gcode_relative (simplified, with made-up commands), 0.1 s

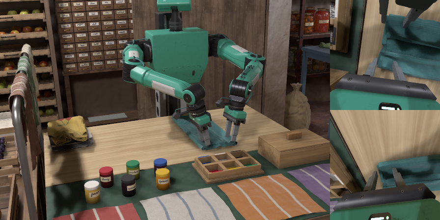R 790 -87 818, 1 21 -98, -99 -9 -4, 45. L 784 30 817, 5 -20 -98, -100 -9 -3, 45. Base. Camera 2206 -581 1462, -92 21 -32, 24 97 -4

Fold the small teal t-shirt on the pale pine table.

T1 G91 G1 X0.5 Y-0.7 Z-2.9
T2 G91 G1 X0.4 Y0.6 Z-3.2
